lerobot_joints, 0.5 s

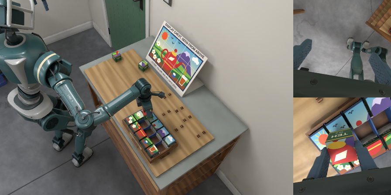R joints 116 115 -102 95 -104 98 20, 230 -653 954, 4 -9 -99, -65 -76 4, 47. L joints -19 129 24 101 126 -83 24, 413 358 1104, 0 0 -100, 0 -100 0, 110. Torso joints 376. Base. Camera -322 -1050 2011, 48 35 -81, 59 -81 0
{"right_j1.pos": 115.7, "right_j2.pos": 114.8, "right_j3.pos": -101.9, "right_j4.pos": 95.4, "right_j5.pos": -103.7, "right_j6.pos": 98.4, "right_j7.pos": 20.3, "right_grip.pos": 43, "left_j1.pos": -19.2, "left_j2.pos": 128.9, "left_j3.pos": 24.1, "left_j4.pos": 101.2, "left_j5.pos": 125.9, "left_j6.pos": -83.4, "left_j7.pos": 24.0, "left_grip.pos": 100, "t1.pos": 376.0, "forward.pos": 0.0, "left.pos": 0.0, "turn_left.pos": 0.0}

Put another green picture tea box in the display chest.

{"right_j1.pos": 114.0, "right_j2.pos": 120.8, "right_j3.pos": -98.4, "right_j4.pos": 91.5, "right_j5.pos": -107.0, "right_j6.pos": 95.4, "right_j7.pos": -9.9, "right_grip.pos": 39, "left_j1.pos": -19.2, "left_j2.pos": 129.0, "left_j3.pos": 24.1, "left_j4.pos": 101.2, "left_j5.pos": 125.9, "left_j6.pos": -83.4, "left_j7.pos": 24.0, "left_grip.pos": 100, "t1.pos": 375.8, "forward.pos": 0.0, "left.pos": -0.2, "turn_left.pos": 0.0}
